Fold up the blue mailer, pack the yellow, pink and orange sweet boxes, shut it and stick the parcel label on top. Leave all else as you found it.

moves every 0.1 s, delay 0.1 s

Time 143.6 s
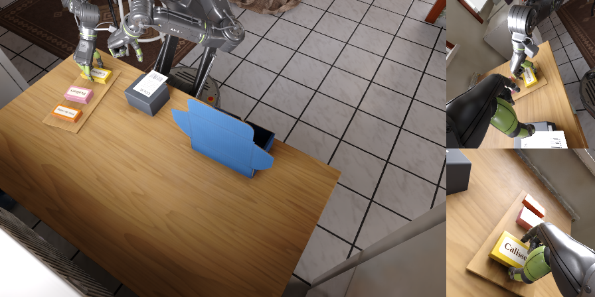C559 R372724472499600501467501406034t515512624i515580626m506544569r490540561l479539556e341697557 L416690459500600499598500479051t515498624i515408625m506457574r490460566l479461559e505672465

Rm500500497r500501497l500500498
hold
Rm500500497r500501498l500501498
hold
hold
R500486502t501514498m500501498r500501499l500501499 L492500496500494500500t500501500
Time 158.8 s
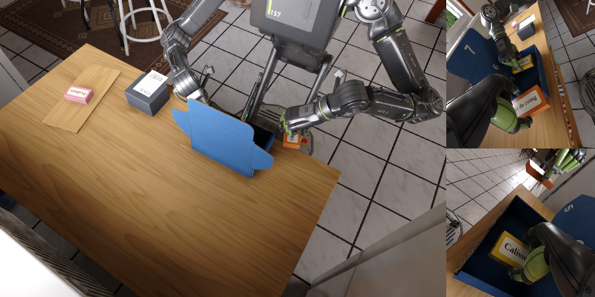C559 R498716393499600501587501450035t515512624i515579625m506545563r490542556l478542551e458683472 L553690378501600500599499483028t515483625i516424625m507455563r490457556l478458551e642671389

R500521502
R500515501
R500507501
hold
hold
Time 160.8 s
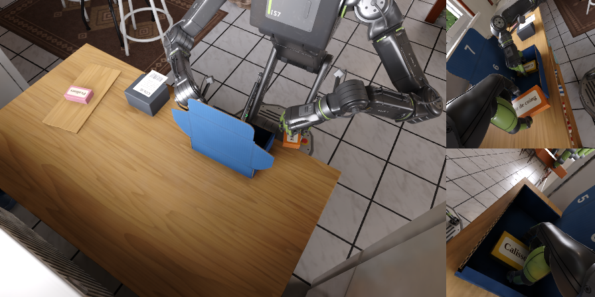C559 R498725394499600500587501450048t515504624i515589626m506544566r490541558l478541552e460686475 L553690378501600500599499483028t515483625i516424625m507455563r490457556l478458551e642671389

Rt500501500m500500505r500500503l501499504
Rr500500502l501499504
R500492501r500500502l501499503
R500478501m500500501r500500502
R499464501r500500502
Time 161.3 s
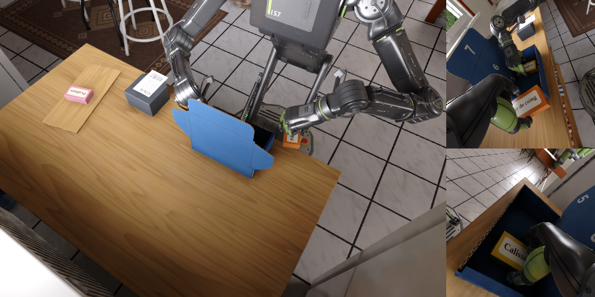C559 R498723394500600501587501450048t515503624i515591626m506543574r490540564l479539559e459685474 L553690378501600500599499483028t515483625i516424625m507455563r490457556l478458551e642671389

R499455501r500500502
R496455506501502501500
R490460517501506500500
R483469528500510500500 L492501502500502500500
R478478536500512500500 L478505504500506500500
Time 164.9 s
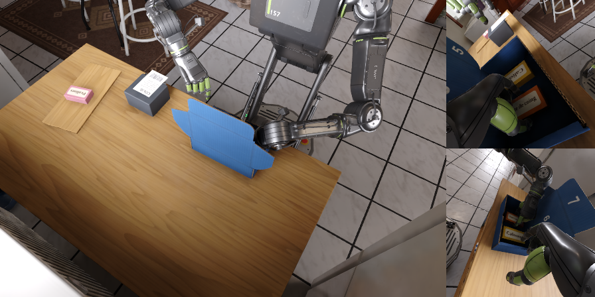C559 R480691420499600501564501423048t515504624i515590626m506543574r490540566l479539560e443673502 L517724382500600499587499450035t514488624i515419626m507455563r490457556l478458551e607686390

Li500497500m500502507r500502507l501502505
Lm500500506r500501504l501501503
Lm500499504r500499503
Lm500499503r500500502l500500502
hold
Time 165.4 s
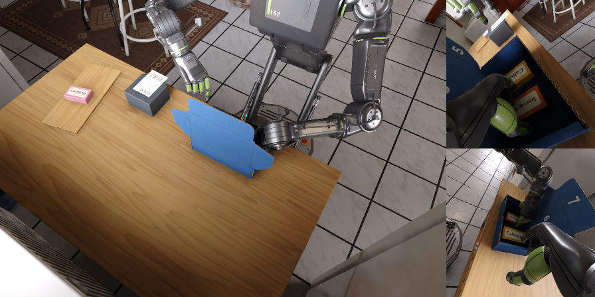C559 R480691420499600501564501423048t515504624i515590626m506543574r490540566l479539560e443673502 L517724382500600499587499450042t515493624i515414626m506457573r490458563l479461557e607686390

L501497500r500500502l500500502
L501483500r500500502l500500502
L501467500r500501501
L502455500r500501501
L506451500500499500500
L519457499500495500500l501500500
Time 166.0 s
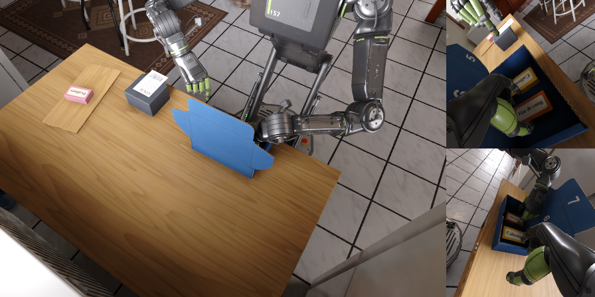C559 R480691420499600501564501423048t515504624i515591626m506543574r490540566l479539560e443673502 L518710382500600499587499450042t515493624i515414626m506457574r490460566l478461559e607680385

L534466497500491500500
L545477495501488500500
L549483495501487500500
L551485495500486500500
L549485496500487500500
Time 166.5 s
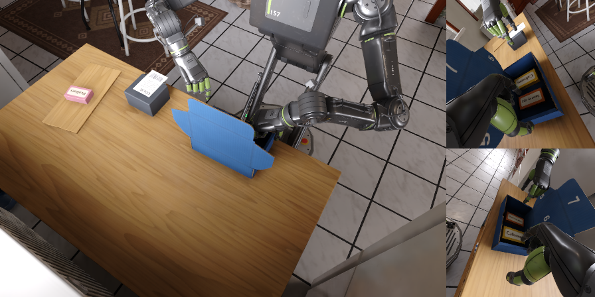C559 R480691420499600501564501423048t515504624i515590626m506543574r490540566l479539560e443673502 L538695380500600499595500468042t515493624i515414626m506457574r490460566l479461559e630676386

L542487497500489500500
L533490497500491499500
L518494498
L506498500
L500499501501500500500
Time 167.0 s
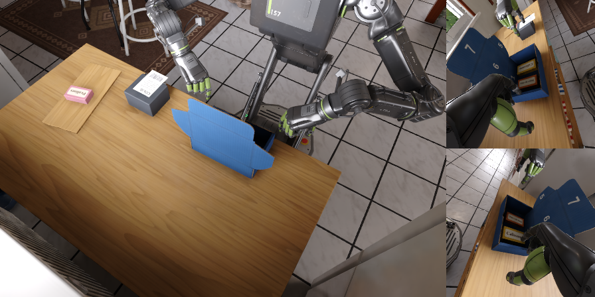C559 R480691420499600501564501423048t515504624i515590626m506543574r490540566l479539560e443673502 L555690378500600499599500484042t515493624i515415626m506457574r490460566l479461559e644671390

hold
hold
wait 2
L500500501
hold
L500500501
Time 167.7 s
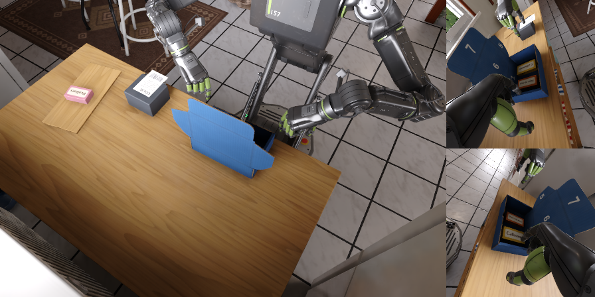C559 R480691420499600501564501423048t515504624i515590626m506543574r490540566l479539560e443673502 L555690378500600500599500484042t515493624i515415626m506457574r490460566l479461559e644671390

hold
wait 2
B500497499
B501487498
B502473496
B503460494
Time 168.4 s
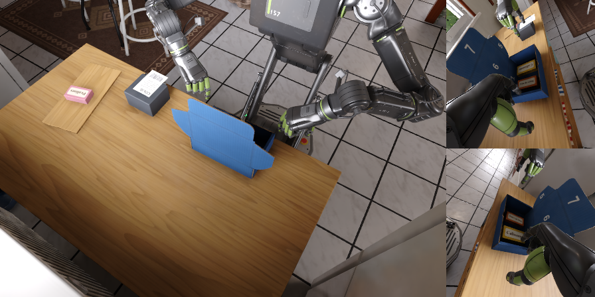C559 R479691421499600501564501423048t515504624i515591626m506543574r490540566l479539560e441673504 L554691379500600500599500484042t515493624i515415626m506457574r490460566l479461559e642671390

B503451491
B503446490
B503444490
B503447491
B503454492
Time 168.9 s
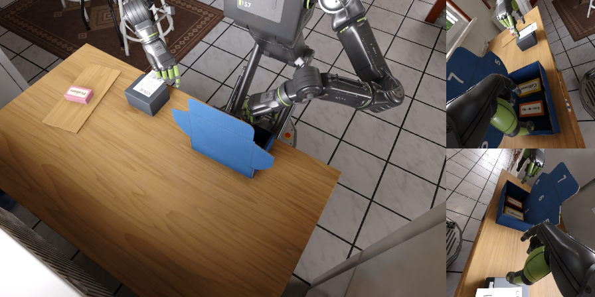C559 R452692436500600501561501421048t515504624i515590626m506543574r490540566l479539560e419673519 L525690392500600500598500480042t515493624i515415626m506457574r490460566l479461559e616671400

B502463494
B502475496
hold
hold
hold
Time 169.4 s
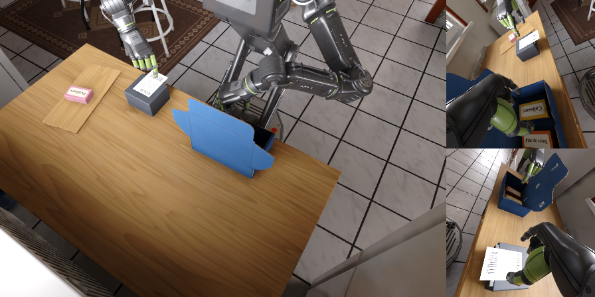C559 R435692446500600500560500420048t515504624i515590626m506543574r490540566l479539560e404673529 L508690400501600499598499478042t515493624i515415626m506457574r490460566l479461559e599671406

hold
hold
hold
hold
hold
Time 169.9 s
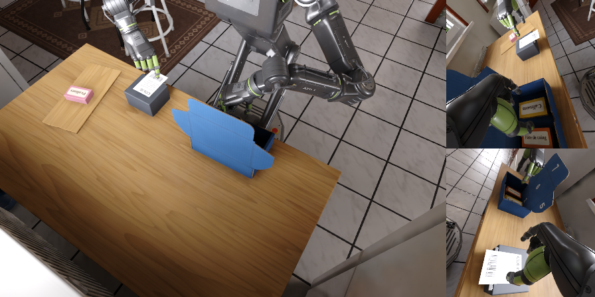C559 R436691446499600501560501420048t515504624i515590626m506543574r490540566l479539560e404673529 L509690399500600500598500479042t515493624i515415626m506457574r490460566l479461559e599671406

hold
R485501500500506500500t500495500i500505500
R466504500500512500500
R453506501500516500500i500503500
R448507501500518500500
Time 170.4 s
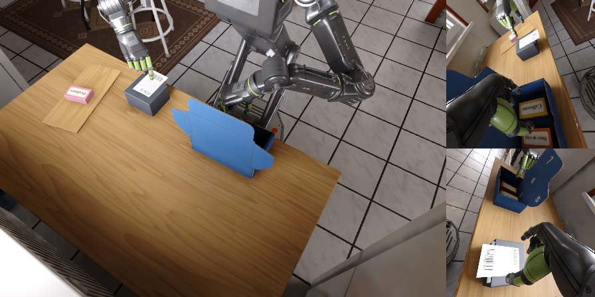C559 R429692445499600501553501415054t515500624i515595626m506543574r490540566l479539560e404672532 L509690399500600500598500479042t515493624i515415626m506457574r490460566l479461559e599671406

R446507500500519500500
R447507499500519501500
R447506499500519501500
R447506500500519501500
R447506500499519501500
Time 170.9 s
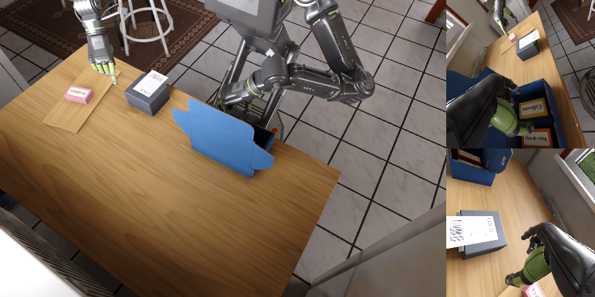C559 R397697445500600502517502401055t515499624i515595626m506543574r490540566l479539560e403668539 L509690400500600500598500479042t515493624i515415626m506457574r490460566l479461559e599671406

R447507500499519501500
R447507499500519501500
R449506499500519501500
R456505499500516501500
R465504499500513501500
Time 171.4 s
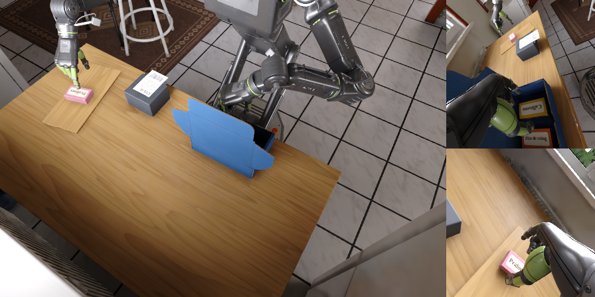C559 R371701445500600502485502401055t515499624i515595626m506543574r490540566l479539560e402668535 L509690400500600500598500479042t515493624i515415626m506457574r490460566l479461559e599671406

R481501500
R495499500500502501500
hold
hold
hold
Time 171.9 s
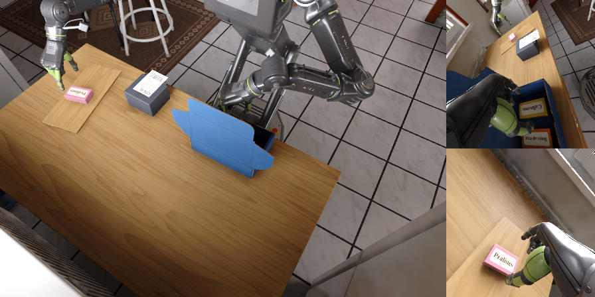C559 R361703445499600502473502404055t515499624i515595626m506543574r490540566l479539560e402668532 L509690400500600500598500479042t515493624i515415626m506457574r490460566l479461559e599671406

hold
R501513501t500505500i500496500
R500528501499501499500
R500535501t500505500i500496500
R500534501t500505500i500496500
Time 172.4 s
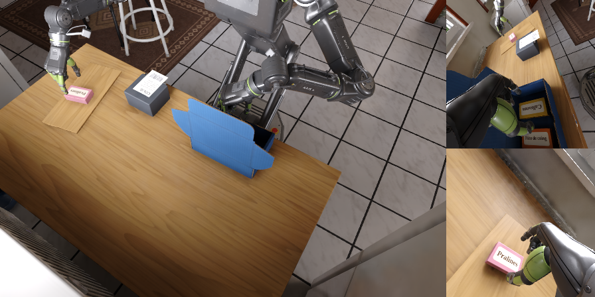C559 R361711445500600501473501404049t515503624i515591626m506543574r490540566l479539560e403670532 L509690400500600500598500479042t515493624i515415626m506457574r490460566l479461559e599671406

R501531501t500505500i500496500
R501526501t500505500i500496500
R501514501t500504500i500496500
Rt500504500i500496500
Rt500504500i500496500
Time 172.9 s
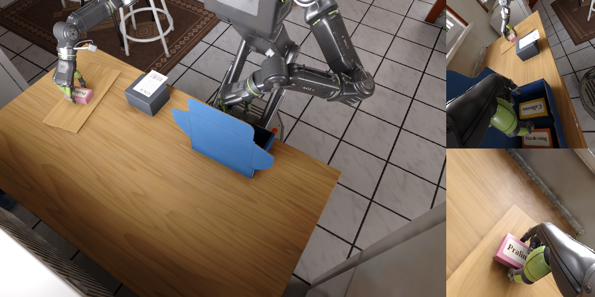C559 R361724445500600501473501404039t515510624i515585626m506543574r490540566l479539560e406676532 L509690400500600500598500479042t515493624i515415626m506457574r490460566l479461559e599671406

Rt500504500i500496500
Ri500496500
Rt500503500i500496500
Rt501500500i500499500
Rt501505500i501494500m500500499r500500499l500500499
Rt501510499i501490499m500500497r500500497l500500497
Rt500513498i501487498l501500497
Ri501488498m500500497r500500497
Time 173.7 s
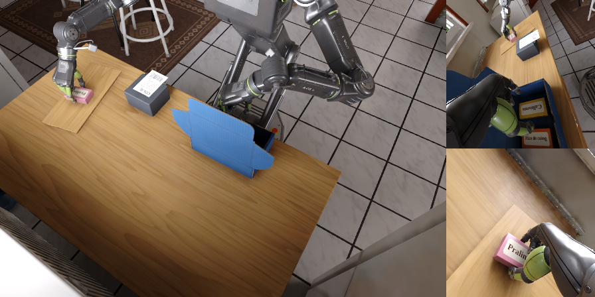C559 R361724445500600501473501404032t515514624i515579626m506543572r490540564l479539558e406676532 L509690400500600500598500479042t515493624i515415626m506457574r490460566l479461559e599671406

Rt500514498i501486498m500500497r500500497l501501498
Rm500500497l500500498
Rm500500497r500500497l500500498
Rm500500497l500500498
Rt501514498m500500497r500501497l500501498
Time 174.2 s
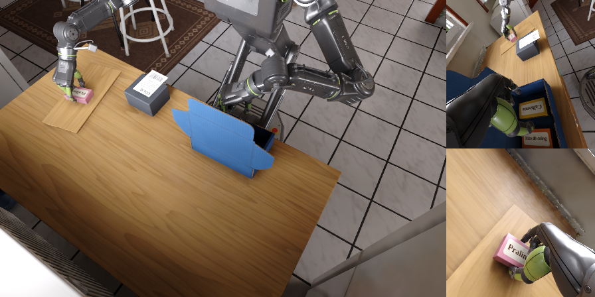C559 R361724445500600501473501404032t515514624i515579625m506543567r490540560l479539554e406676532 L509690400500600500598500479042t515493624i515415626m506457574r490460566l479461559e599671406

hold
Rm500501497l500501498
Rr500501499
hold
R501496500
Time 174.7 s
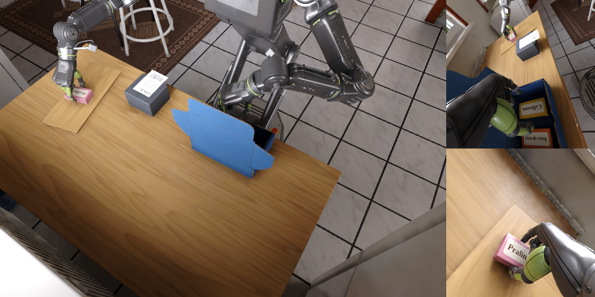C559 R361724445500600501473501404032t515515624i515579625m506544563r490541557l478541552e406676532 L509690400500600500598500479042t515493624i515415626m506457574r490460566l479461559e599671406

R501484500r499501499l500501499
R501469501500499501500
R504460501500498501500
R509458501500497500500
R525466501500492500500
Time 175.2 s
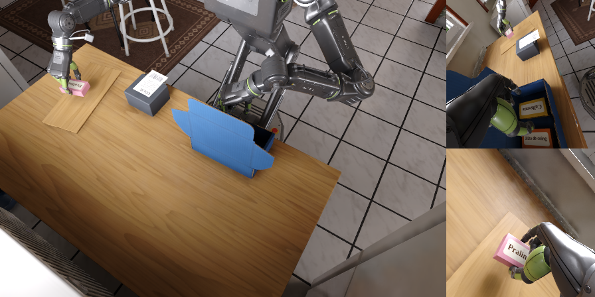C559 R363709445499600501475501403032t515515624i515579625m506544563r490542556l478542551e403671533 L509690400500600500598500479042t515493624i515415626m506457574r490460566l479461559e599671406

R540476501500486500500
R549484502501483500500
R552487503501482499500
R553490502500481499500
R553490502500481499500
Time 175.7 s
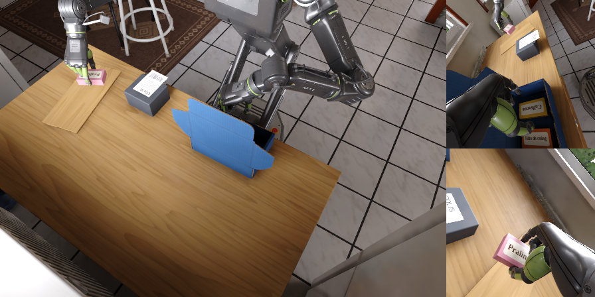C559 R387700446499600501505501400032t515515624i515579625m506544563r490542556l478542551e403669539 L509690400500600500598500479042t515493624i515415626m506457574r490460566l479461559e599671406

R553490502500482499500
R553490502500482500500
R553490502500481500500
R553489502500481499500
R552489502500482499500
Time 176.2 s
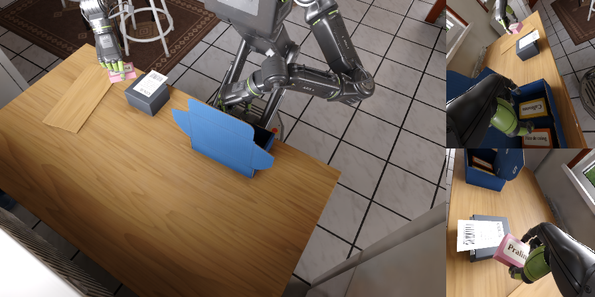C559 R413695446498600501536501407032t515515624i515579625m506544563r490542556l478542551e404670539 L509690400500600500598500479042t515493624i515415626m506457574r490460566l479461559e599671406

R550490502500483499500
R543491502500485500500
R534493502500488500500
R520495501500493499500
hold
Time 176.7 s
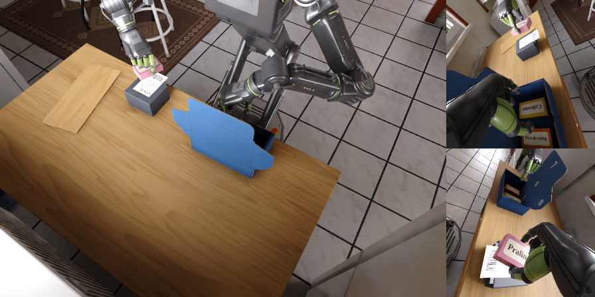C559 R436691447499600500560501420032t515515624i515579625m506544563r490542556l478542551e404673531 L509690399500600500598500479042t515493624i515415626m506457574r490460566l479461559e599671406

R500499501
hold
hold
hold
B499503500
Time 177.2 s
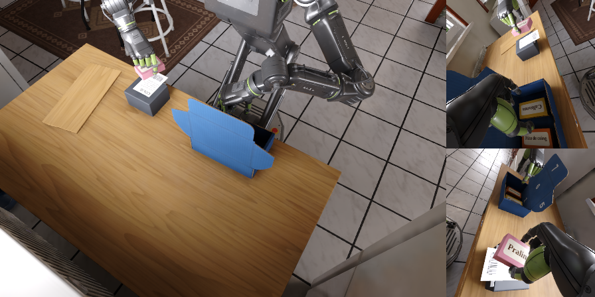C559 R436691447500600500560501420032t515515624i515579625m506544563r490542556l478542551e404673531 L509690400500600500598500479042t515493624i515415626m506457574r490460566l479461559e599671406

B497513502
B493527505
B490540507
B487549509
B486554509
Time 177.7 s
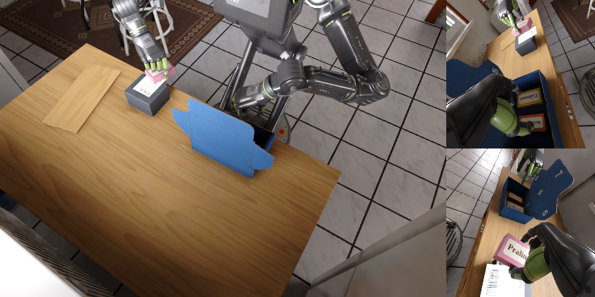C559 R449691441500600500561500421032t515515624i515579625m506544563r490542556l478542551e414673526 L523690395501600500598499480042t515493624i515415626m506457574r490460566l479461559e611671404

B486555509
B487551509
B488544508
R498499502500500500500 B491534506
B495522504
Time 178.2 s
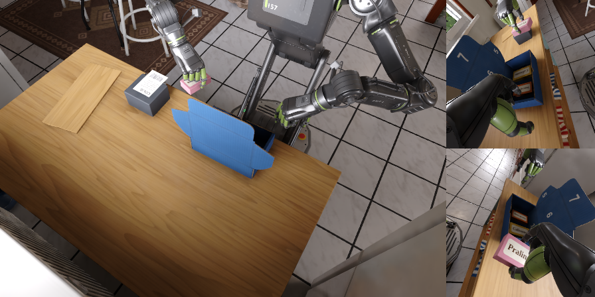C559 R479691430499600501564501423032t515515624i515579625m506544563r490542556l478542551e441673513 L554691386500600500599500483042t515493624i515415626m506457574r490460566l479461559e641671398

hold
hold
hold
hold
hold
